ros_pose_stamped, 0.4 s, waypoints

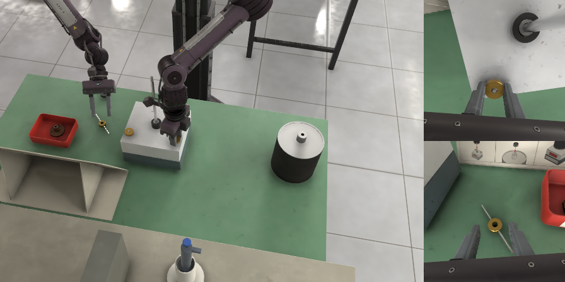R 426 -231 796, 73 23 -65, 29 -96 -1, 44. L 551 80 896, 0 0 -100, -97 24 0, 27. Base. Camera 1376 309 2025, -59 -8 -80, -18 98 4
right_pose: {position: {x: 0.4264, y: -0.2309, z: 0.7964}, orientation: {x: -0.898, y: -0.133, z: -0.415, w: 0.064}}
right_gripper: {position: 0.0438}
left_pose: {position: {x: 0.5513, y: 0.0801, z: 0.8957}, orientation: {x: 0.615, y: -0.788, z: 0.001, w: 0.003}}
left_gripper: {position: 0.0268}
base: {forward: 0.0000, left: 0.0000, turn_left: 0.000}

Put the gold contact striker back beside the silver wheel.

right_pose: {position: {x: 0.4268, y: -0.2312, z: 0.7970}, orientation: {x: -0.897, y: -0.128, z: -0.418, w: 0.067}}
left_pose: {position: {x: 0.5505, y: 0.0803, z: 0.8941}, orientation: {x: 0.577, y: -0.817, z: 0.000, w: 0.003}}
left_gripper: {position: 0.0378}
base: {forward: -0.0004, left: -0.0001, turn_left: 0.000}
